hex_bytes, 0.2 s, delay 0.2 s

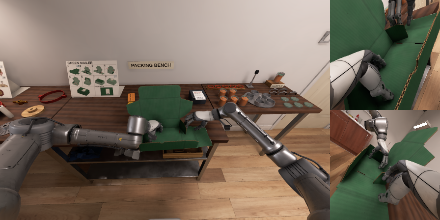R 162 560 478, -38 92 6, -91 -39 13, 43, tips 14 21 134, 25 80 135, 7 80 135, -11 80 131. L -57 590 436, 0 100 1, -48 1 -88, 86, tips 10 0 134, 25 -101 136, 6 -102 135, -11 -102 131. Base. Camera 1388, 0 66 75, 100 0 0

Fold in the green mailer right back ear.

8858EE86482176895C96480080080080080080080080080080080080080080080080080080051080D7F47F2800800800800800800800800800800800800
